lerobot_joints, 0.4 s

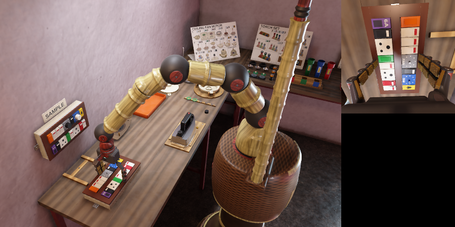R joints -30 38 31 71 0 41 119, 605 327 50, 0 0 -100, 100 0 0, 123. Torso joints 264. Base. Camera -47 1026 1122, 35 -72 -61, -90 -44 0
{"j1.pos": -29.6, "j2.pos": 37.5, "j3.pos": 30.8, "j4.pos": 71.1, "j5.pos": 0.0, "j6.pos": 40.6, "j7.pos": 119.4, "grip.pos": 93, "t1.pos": 264.2, "forward.pos": 0.0, "left.pos": 0.0, "turn_left.pos": 0.0}

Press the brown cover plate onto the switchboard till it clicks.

{"j1.pos": -29.7, "j2.pos": 34.0, "j3.pos": 30.8, "j4.pos": 73.4, "j5.pos": -0.2, "j6.pos": 41.3, "j7.pos": 119.7, "grip.pos": 96, "t1.pos": 264.4, "forward.pos": 0.0, "left.pos": 0.0, "turn_left.pos": 0.0}
